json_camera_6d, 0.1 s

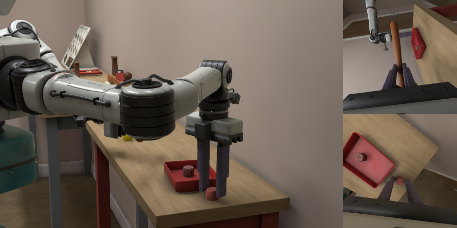R 93 167 1143, 0 98 22, 69 16 -70, 40. L -42 17 1367, 85 12 -52, 0 97 22, 21. Base. Camera 442, 0 -98 -22
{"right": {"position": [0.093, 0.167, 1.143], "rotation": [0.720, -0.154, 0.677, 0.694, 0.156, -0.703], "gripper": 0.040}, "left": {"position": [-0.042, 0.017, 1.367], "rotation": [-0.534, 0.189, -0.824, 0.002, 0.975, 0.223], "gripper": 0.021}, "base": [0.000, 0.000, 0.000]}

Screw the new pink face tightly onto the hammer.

{"right": {"position": [0.093, 0.178, 1.145], "rotation": [0.720, -0.156, 0.676, 0.694, 0.156, -0.703], "gripper": 0.040}, "left": {"position": [-0.042, 0.016, 1.367], "rotation": [-0.534, 0.188, -0.824, 0.004, 0.975, 0.221], "gripper": 0.000}, "base": [0.000, 0.000, 0.000]}
